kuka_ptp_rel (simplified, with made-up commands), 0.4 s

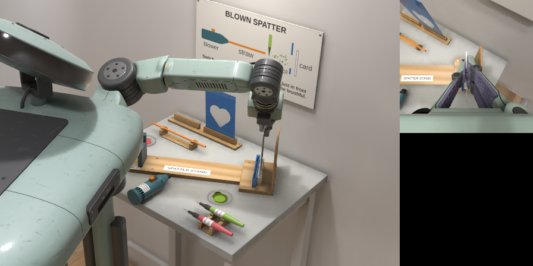R joints -7 115 78 98 98 102 -95, 685 -340 160, 56 5 -83, 9 -100 0, 0. Torso joints 522. Base. Camera -721 -529 956, 84 22 -50, 26 -96 2

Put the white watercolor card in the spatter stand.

PTP_REL {A1 -0.72, A2 -1.77, A3 1.46, A4 2.47, A5 1.29, A6 -1.71, A7 -1.93}
GRIP(0.0)
